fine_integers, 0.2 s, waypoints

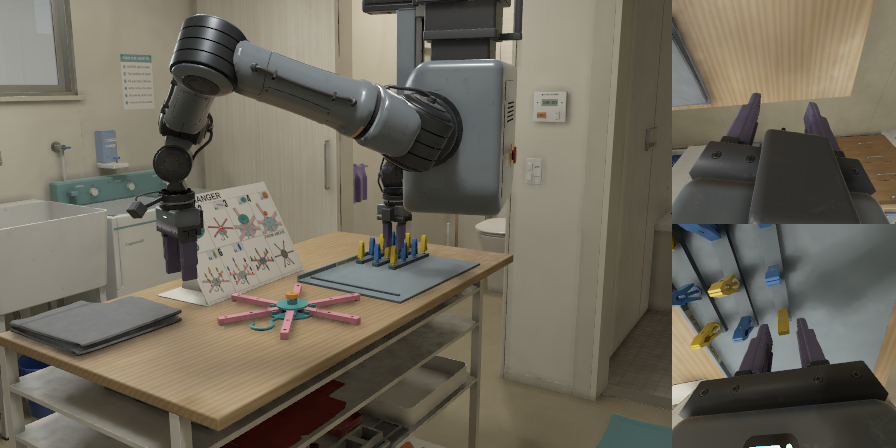R 286 -599 85, 0 0 -100, -95 31 0, 34. L 495 235 207, 0 0 -100, -85 53 0, 59. Base. Camera -199 1309 542, 32 -93 -20, -94 -33 -1
28630,-59922,8529,18422,-25413,36,3396,49451,23538,20651,15130,-27461,32,5949,0,0,0

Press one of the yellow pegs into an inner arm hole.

28629,-59921,6629,18436,-25410,51,0,49443,23534,20660,15129,-27459,29,5949,2,-1,-1
